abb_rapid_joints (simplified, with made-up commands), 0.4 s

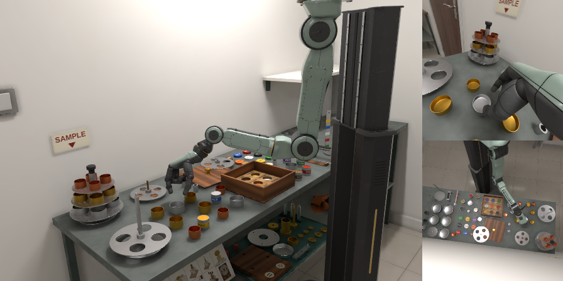R joints 21 -1 104 13 -62 15, 587 -102 82, 20 33 -92, 86 -51 0, 25, tips 20 25 149, 20 87 150, 8 52 89, -14 49 80. Torso joints 760. Camera 683 1171 657, -17 -94 -28, -98 19 -4
MoveAbsJ [20.8,-1.1,104.0,13.3,-62.3,15.5], v10, fine, tool0;
g_MoveTo 25.1;
Set_thumb [19.7,25.4,149.0];
Set_index [19.8,87.0,149.8];
Set_middle [7.9,52.1,89.5];
Set_ring [-13.7,48.5,79.8];
Set_torso [759.7];

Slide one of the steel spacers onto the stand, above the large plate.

MoveAbsJ [38.0,-0.1,102.0,27.7,-69.3,-8.5], v300, fine, tool0;
g_MoveTo 24.5;
Set_thumb [19.5,25.6,149.0];
Set_index [19.4,87.3,149.6];
Set_middle [7.8,52.3,89.8];
Set_ring [-13.7,48.5,79.9];
